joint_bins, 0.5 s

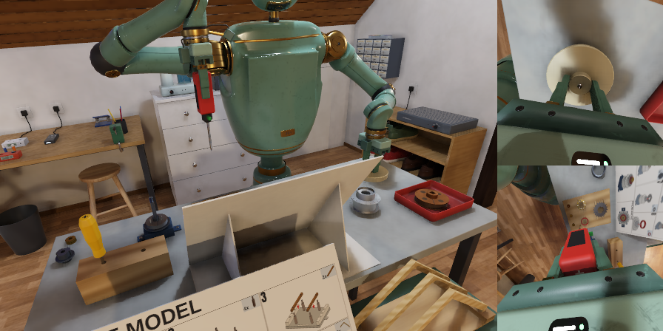R joints 112 81 -73 135 -120 143 -87, 283 -331 377, 1 0 -100, 100 0 1, 42. L joints 20 51 -43 124 84 -114 0, 318 255 32, 0 0 -100, 100 -1 0, 39. Torso joints 381. Base. Camera 1035 -496 516, -85 31 -43, 38 92 -6

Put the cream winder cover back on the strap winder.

128 128 128 128 128 128 128 74 138 133 127 138 145 117 141 0 128 128 128 128
